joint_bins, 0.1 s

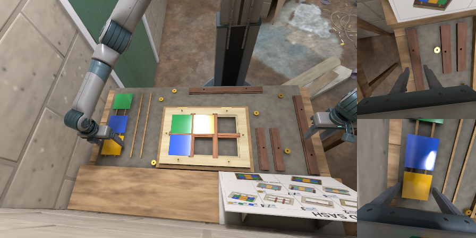R joints 40 41 -28 38 50 -76 -18, 609 -633 58, 0 0 -100, 1 100 0, 110. L joints 54 43 -84 93 -118 73 53, 562 270 92, 0 0 -100, -1 -100 0, 49. Torso joints 923. Base. Camera 880 -162 881, -44 -15 -89, -8 99 -13

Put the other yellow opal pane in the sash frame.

129 127 128 124 128 130 126 219 128 128 128 128 128 128 128 97 128 128 128 128
